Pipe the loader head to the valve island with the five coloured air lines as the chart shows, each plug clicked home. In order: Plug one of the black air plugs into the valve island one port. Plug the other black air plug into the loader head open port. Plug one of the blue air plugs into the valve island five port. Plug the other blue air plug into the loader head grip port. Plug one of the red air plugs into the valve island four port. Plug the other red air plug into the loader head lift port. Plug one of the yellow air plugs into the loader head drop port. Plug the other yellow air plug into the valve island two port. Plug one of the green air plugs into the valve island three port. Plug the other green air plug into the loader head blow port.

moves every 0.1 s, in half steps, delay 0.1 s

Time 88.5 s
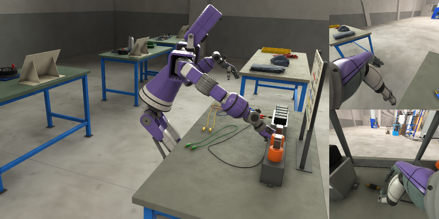C520 R654677607530587540580500440012t517528606i517566608m506543574r490540566e557596606 L638638819531587461422500438096t515512623i521394624m504394625r487393622e547647828

R519518523
R518520521
R514520517
R509522514
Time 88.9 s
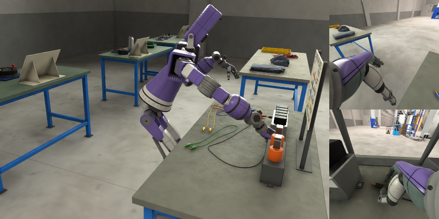C520 R658681611530587540580500440012t517528606i517566608m506543574r490540566e560600608 L638638819531587461422500438096t515512623i521394624m504394625r487393622e547647828

R505520506
R503516503
R501508502
R500504500
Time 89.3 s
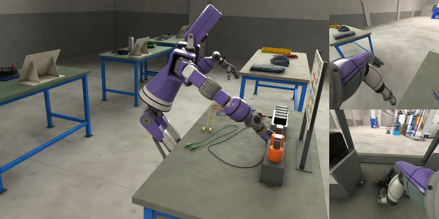C520 R658684612530587540580500440012t517528606i518566608m506543574r490540566e562602608 L638638819531587461422500438096t515512623i521394624m504394625r487393622e547647828

hold
hold
Rt500499501
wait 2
R500486500
R497472497
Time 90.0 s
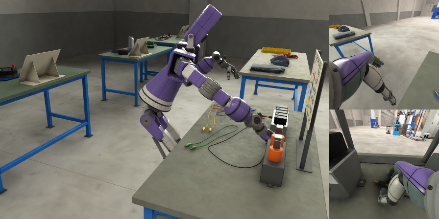C520 R658683612530587540580500440012t517527607i518566608m506543574r490540566e561602608 L638638819531587461422500438096t515512623i521394624m504394625r487393622e547647828

R491466489
R485472482
R482482479
R484490477
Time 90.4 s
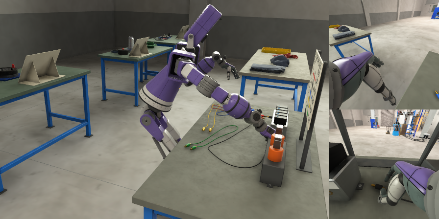C520 R656677609530587540580500440013t517527607i518566608m506543574r490540566e557598606 L638638819531587461422500438096t515512623i521394624m504394625r487393622e547647828

R487496482
R491496486
hold
hold
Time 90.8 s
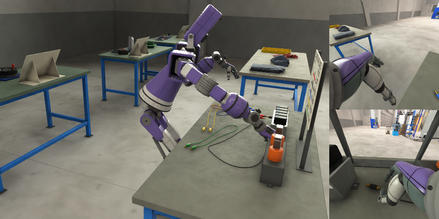C520 R654676606530587540580500440013t517527607i518566608m506543574r490540566e556596605 L638638819531587461422500438096t515512623i521394624m504394625r487393622e547647828

hold
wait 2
R506506510
R515514521
R518518524
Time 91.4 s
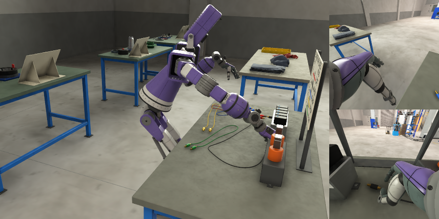C520 R655678608530587540580500440013t517527607i518566608m506543574r490540566e557598606 L638638819531587461422500438096t515512623i521394624m504394625r487393622e547647828

R518518521499500498500
R514522517
R510522512
R506520508
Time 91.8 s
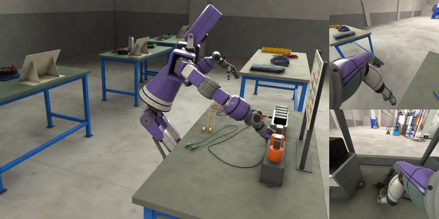C520 R658682612530587540580500440013t517527607i518566608m506543574r490540566e560602608 L638638819531587461422500438096t515512623i521394624m504394625r487393622e547647828

R503516503
R501508502
hold
R500504500
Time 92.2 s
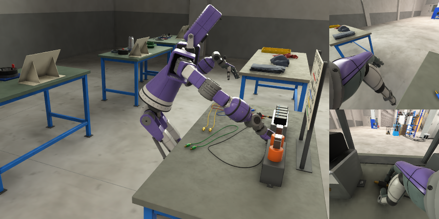C520 R658684612531587540580499440012t517527606i518566608m506543574r490540566e561603608 L638638819531587461422500438096t515512623i521394624m504394625r487393622e547647828

Rt500501500
hold
hold
hold
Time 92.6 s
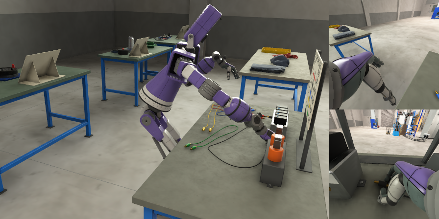C520 R658684612531587540580499440012t518528606i518566608m506543574r490540566e561603608 L638638819531587461422500438096t515512623i521394624m504394625r487393622e547647828

R500486500
R497470497
R491466489t500499500
R483474480
